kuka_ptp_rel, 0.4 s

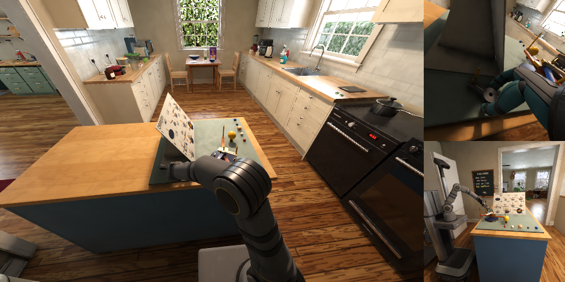R joints -34 25 7 106 -62 38 126, 493 253 888, 17 25 -95, 83 -55 0, 42, tips 12 12 104, 20 67 105, 5 67 106. Torso joints 495. Base. Head -5 39. Camera 25 152 1478, 77 -7 -63, -9 -100 0

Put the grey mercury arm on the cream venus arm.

GRIP(20.5)
SET_thumb({thumb_x 0.1, thumb_y 9.9, thumb_z 0.0})
SET_index({index_x 0.0, index_y -8.5, index_z 0.1})
SET_middle({middle_x 0.0, middle_y -8.7, middle_z -0.5})
